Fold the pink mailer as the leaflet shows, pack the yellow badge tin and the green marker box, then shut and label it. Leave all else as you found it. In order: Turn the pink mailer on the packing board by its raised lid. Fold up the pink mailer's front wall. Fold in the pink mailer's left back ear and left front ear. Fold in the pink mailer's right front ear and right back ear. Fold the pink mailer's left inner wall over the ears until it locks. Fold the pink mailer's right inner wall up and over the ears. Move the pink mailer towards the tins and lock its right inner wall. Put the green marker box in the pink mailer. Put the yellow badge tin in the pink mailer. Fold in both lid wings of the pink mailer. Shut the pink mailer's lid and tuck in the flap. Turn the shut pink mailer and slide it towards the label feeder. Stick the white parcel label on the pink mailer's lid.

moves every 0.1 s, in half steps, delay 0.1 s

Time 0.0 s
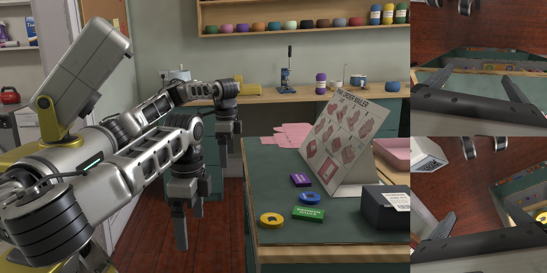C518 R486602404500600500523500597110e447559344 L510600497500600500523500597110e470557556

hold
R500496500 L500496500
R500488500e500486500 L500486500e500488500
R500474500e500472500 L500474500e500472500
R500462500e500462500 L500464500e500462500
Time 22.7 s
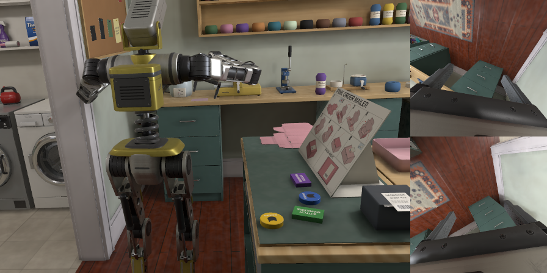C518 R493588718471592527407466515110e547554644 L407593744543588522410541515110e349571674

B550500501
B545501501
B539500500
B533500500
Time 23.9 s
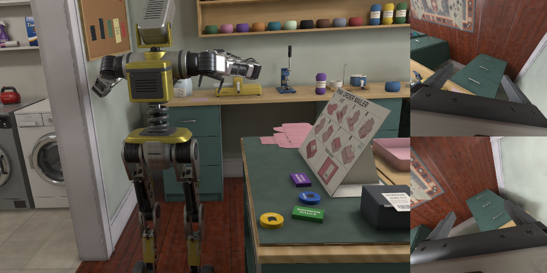C518 R499588754471592528407466516110e553554680 L413593780543587522410541515110e355571710

L502500500 B500500473
L502500500 B500500466
R502500498 B501500460
B501500454
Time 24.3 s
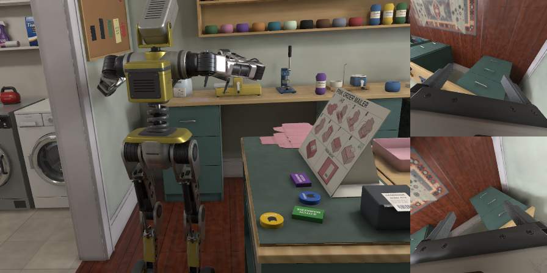C518 R509588749473592530409466523110e557554671 L425593782545587518411541523110e362571717

B500500448
L502500499 B500500442
B500500437
B500500433
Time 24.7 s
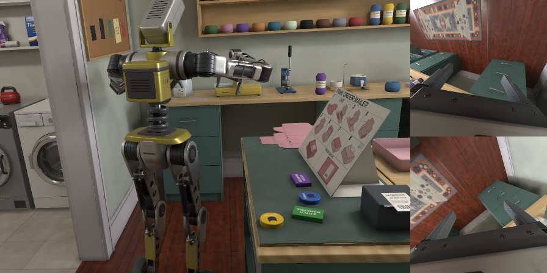C518 R527588737478592534414466537110e562554652 L450593782547588511416541536110e377571728

R502500499 B500500430
B500500426
B500500423
L502500499 B500500421
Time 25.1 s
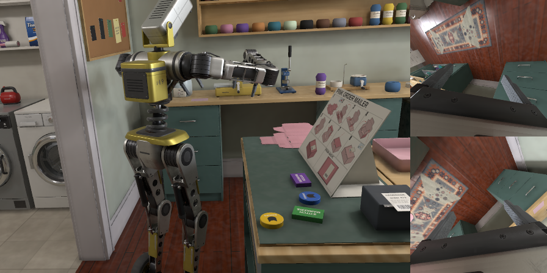C518 R548588715486592538424466555110e564554625 L483593777548588500426541553110e400571740

B500500419
B500500418
B500500417
B500500418
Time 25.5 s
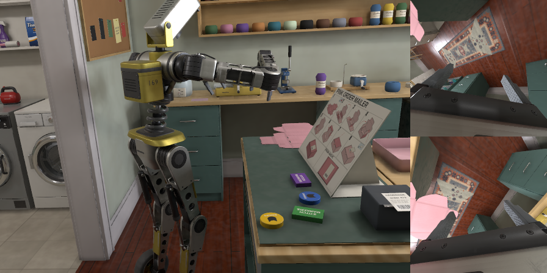C518 R566588686496592540440466572110e559554594 L518593761547588488441541570110e428571746

B500500419
R500500500 B500500420
B500500422
B500500425
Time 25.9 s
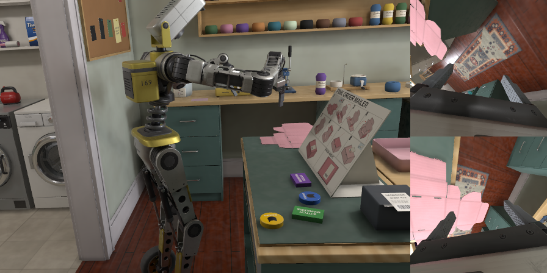C518 R576588653506592540460466585110e546554566 L548593738542588477461541583110e458571746

B500500428
B500500432
B500500436
B500500441
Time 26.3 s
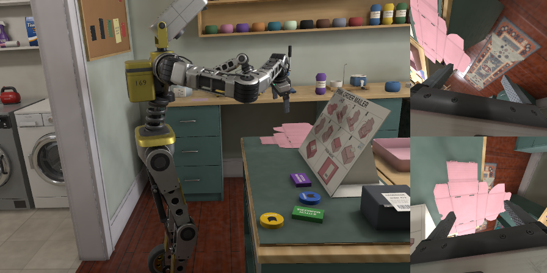C518 R578588622515592538480466592110e529554544 L570593711536588468480541589110e483571739

R500500502 L500498502 B500500446
B500500452
L500500502 B500500458
B500500464
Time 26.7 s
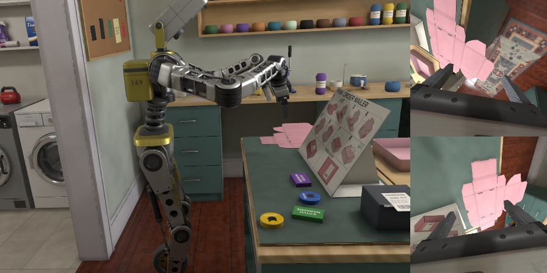C518 R574588599521592535495466594110e513554530 L581593688530588463496541591110e501571730

B500500470
R500500502 B500500477
L498500502 B500500485
R502500502 L498500504 B500500492
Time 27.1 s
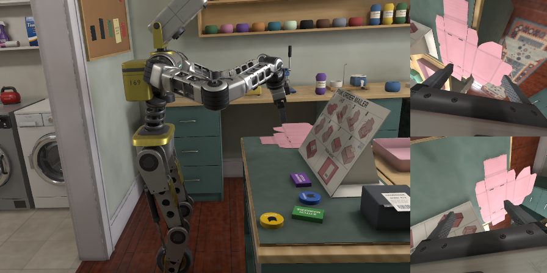C518 R571588586524592532504466594110e503554524 L586593674527588460504541591110e510571724

hold
hold
hold
hold
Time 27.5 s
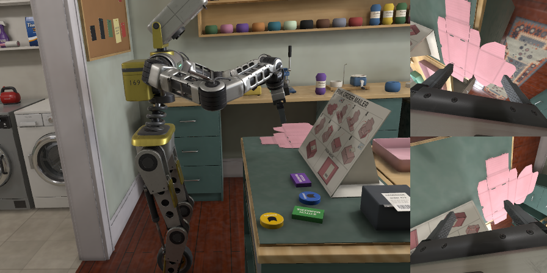C518 R570588585524592532506466594110e502554523 L587593673526588459506541591110e511571723

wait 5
R530538538505506488464 L495532518472492498481
R563574576510512473460 L490566537444486493461
R576592598512514469460 L487582553431482492500
R576590598514514467460 L489578551429480490474
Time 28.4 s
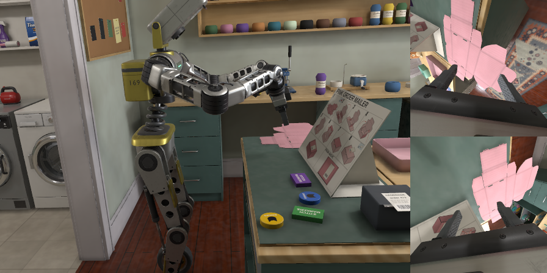C518 R577596592534588534506462592070e504559527 L586600676530577444502559581078e503578728

R567592588512512467460 L489576547429478492500
R557588577512512469470 L490576541431480492493
R538582558509508479500 L497570522437482492500
R520574539e503530546 L504562502444482493496
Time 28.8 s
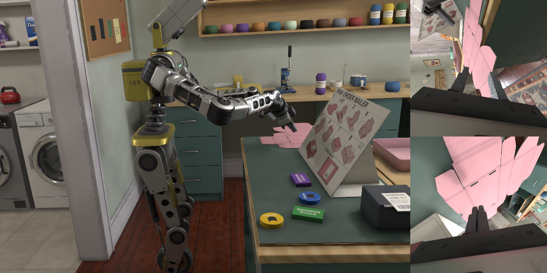C518 R592615612556574537505452588000e508573542 L583617687545536418497592539044e487593726

R509550517 L507550490453486493500
R504524506 L509538483464490494494
R500514500 L520520467480494497500
R498512500 L533506450494498500496
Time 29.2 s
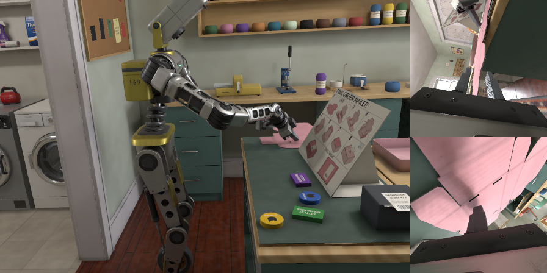C518 R595626617559571538504451587000e508578549 L584628686555502417500600503034e490599713

R498510500 L539500444
L537502446
L526502460
L515500479
